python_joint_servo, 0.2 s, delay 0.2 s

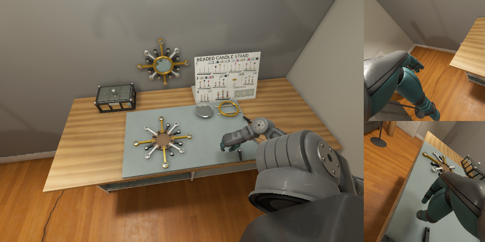R joints -59 6 51 117 84 -64 -76, 111 -494 66, 2 0 -100, 93 37 2, 10, tips 15 29 125, 15 64 125, 6 44 74, -10 40 66. L joints 77 37 -58 111 53 -100 60, 548 119 442, 0 0 -100, -100 0 0, 96, tips 15 12 123, 21 -106 124, 4 -106 125, -13 -107 122. Torso joints 540. Base. Head -68 54. Camera 188 -68 815, 22 -55 -81, -93 -38 0
right.servo_j([-1.032, 0.104, 0.898, 2.039, 1.466, -1.113, -1.329])
right.gripper.move(0.010)
right.move_thumb(0.015, 0.029, 0.125)
right.move_index(0.015, 0.064, 0.125)
right.move_middle(0.006, 0.044, 0.074)
right.move_ring(-0.010, 0.040, 0.066)
left.servo_j([1.337, 0.650, -1.017, 1.945, 0.927, -1.739, 1.043])
left.gripper.move(0.096)
left.move_thumb(0.015, 0.012, 0.123)
left.move_index(0.021, -0.106, 0.124)
left.move_middle(0.004, -0.106, 0.125)
left.move_ring(-0.013, -0.107, 0.122)
torso.move(0.540)
base.move(0.000, 0.000, 0.000)
head.move(-1.184, 0.940)

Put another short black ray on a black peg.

right.servo_j([-1.086, 0.014, 0.983, 1.952, 1.555, -1.108, -1.428])
right.move_index(0.015, 0.065, 0.125)
right.move_ring(-0.010, 0.040, 0.065)
